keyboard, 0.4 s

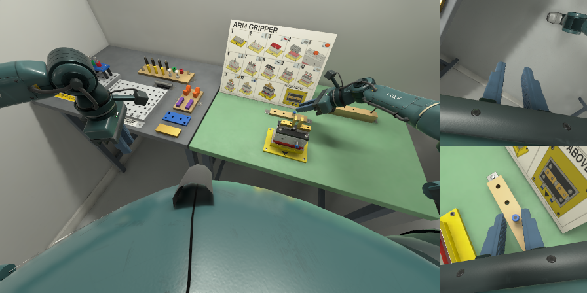R 332 493 541, -56 72 42, 61 1 79, 22. L -249 377 272, 0 100 0, 11 0 -99, 24. Base. Head -6 55. Camera 559, 0 82 57, 100 0 0

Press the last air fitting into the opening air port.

R> f2
